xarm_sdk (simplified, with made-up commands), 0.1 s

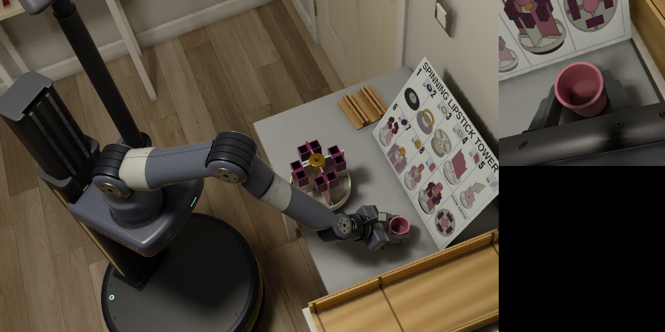R 704 282 40, 52 59 -62, 75 -66 0, 51. Base. Camera 989 -470 1636, -39 39 -83, 84 51 -15
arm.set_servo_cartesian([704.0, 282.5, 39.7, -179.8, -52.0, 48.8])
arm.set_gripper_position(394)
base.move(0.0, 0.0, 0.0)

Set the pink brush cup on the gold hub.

arm.set_servo_cartesian([703.6, 282.0, 46.5, -180.3, -52.3, 49.2])
arm.set_gripper_position(317)
